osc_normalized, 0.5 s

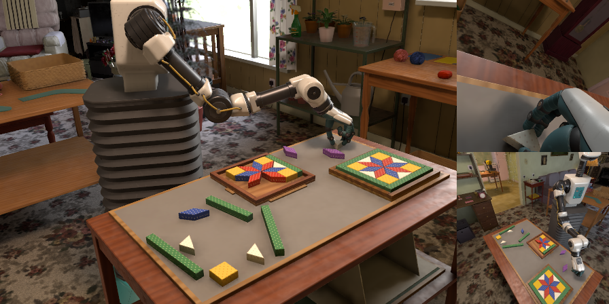R 634 -203 36, 0 0 -100, 100 4 0, 20, tips 15 29 124, 24 65 125, 6 64 125, -10 40 64, -21 39 57. Base. Camera 158 -1607 656, 6 91 -41, 99 -9 -5

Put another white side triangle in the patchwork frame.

[0.002, -0.001, 0.245, 0.000, 0.000, 0.000, 0.90, 0.000, 0.007, 0.003, -0.002, -0.017, -0.002, 0.000, -0.011, 0.001, 0.001, 0.000, -0.025, -0.002, -0.001, -0.010, 0.000, 0.000, 0.000]
